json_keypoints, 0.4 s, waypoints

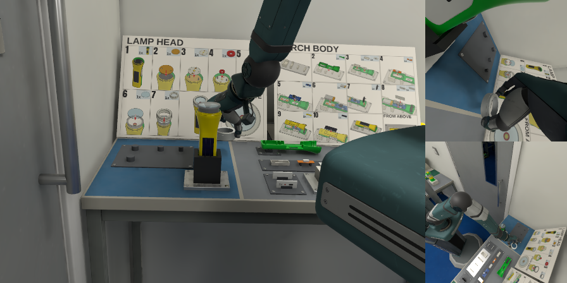R 656 -1 63, 33 -44 -84, 80 60 0, 33, tips 15 13 124, 15 79 125, 6 44 63. Camera -135 470 372, 82 -45 -34, -47 -88 4
{"arm": {"points": [616.5, 50.7, 163.5, 634.9, -17.5, 63.0, 677.2, 14.5, 62.9], "thumb": [15.2, 13.4, 124.2], "index": [15.4, 78.5, 125.4], "middle": [6.4, 44.4, 63.3]}}

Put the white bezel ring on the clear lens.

{"arm": {"points": [568.2, 89.0, 301.9, 597.5, 27.8, 201.2, 625.6, 52.9, 201.2], "thumb": [15.5, 24.3, 123.2], "index": [16.3, 67.9, 124.3], "middle": [6.4, 44.6, 63.1]}}
